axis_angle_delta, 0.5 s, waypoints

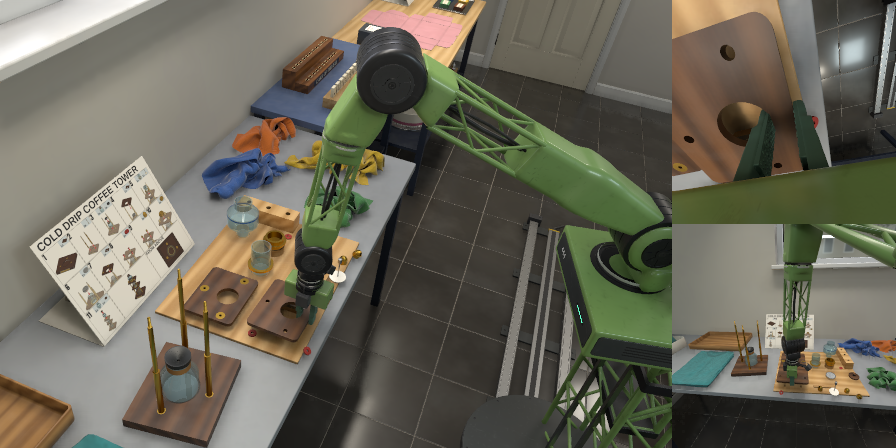R 782 73 49, 0 -1 -100, -97 25 0, 23. Base. Camera 693 1087 1189, 3 -78 -63, -99 -13 10

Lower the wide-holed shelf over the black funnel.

position: 5.3 4.4 9.6; rotation: 0.00 0.00 -1.00 31.8; gripper: 0.1
base: 0.0 0.0 0.0
